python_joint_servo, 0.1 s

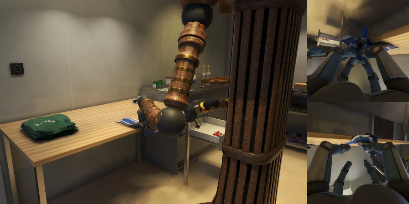R joints -39 -39 0 123 -38 -26 -2, 438 -46 887, 84 34 -43, 2 77 64, 70, tips 0 -45 179, 45 0 179, 0 45 179, -44 0 179. L joints -70 -34 44 119 43 -47 -72, 521 81 874, 47 -60 -65, 27 80 -54, 5, tips 0 14 174, 12 -2 172, 2 -11 171, -10 4 171. Torso joints 488. Base. Camera -447 1040 1319, 68 -70 -22, -72 -70 0
right.servo_j([-0.686, -0.682, -0.001, 2.154, -0.662, -0.454, -0.042])
right.gripper.move(0.070)
right.move_thumb(0.000, -0.045, 0.179)
right.move_index(0.045, 0.000, 0.179)
right.move_middle(0.000, 0.045, 0.179)
right.move_ring(-0.044, 0.000, 0.179)
left.servo_j([-1.219, -0.585, 0.761, 2.071, 0.745, -0.816, -1.253])
left.gripper.move(0.005)
left.move_thumb(0.000, 0.014, 0.174)
left.move_index(0.012, -0.002, 0.172)
left.move_middle(0.002, -0.011, 0.171)
left.move_ring(-0.010, 0.004, 0.171)
torso.move(0.488)
base.move(0.000, 0.000, 0.000)

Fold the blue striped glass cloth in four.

right.servo_j([-0.628, -0.655, -0.063, 2.108, -0.756, -0.445, 0.016])
right.move_index(0.044, 0.000, 0.179)
right.move_ring(-0.045, 0.000, 0.179)
left.servo_j([-1.310, -0.662, 0.797, 1.983, 1.023, -0.667, -1.481])
left.gripper.move(0.000)
left.move_thumb(0.000, -0.007, 0.159)
left.move_index(-0.017, 0.000, 0.150)
left.move_middle(0.000, 0.017, 0.151)
left.move_ring(0.016, 0.000, 0.151)
